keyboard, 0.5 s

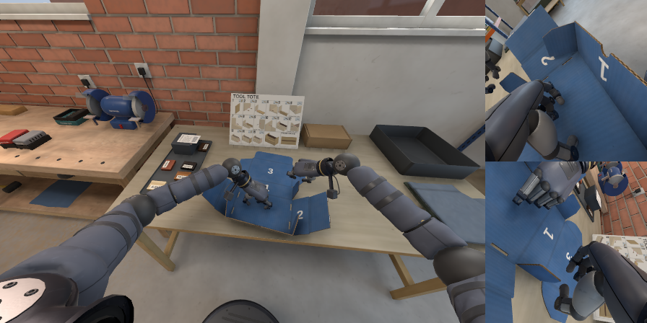R 244 536 463, 10 93 36, -93 -4 35, 11, tips 17 28 106, 17 65 108, 6 43 74, -10 40 66, -21 39 60. L 62 608 374, 2 100 1, -97 1 25, 38, tips 14 -11 114, 15 -83 116, 6 -43 74, -10 -40 66, -21 -39 60. Base. Head 11 43. Camera 616, 0 68 73, 100 0 0

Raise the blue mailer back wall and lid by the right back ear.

R> f26 L> z4 thumb 1 0 -1
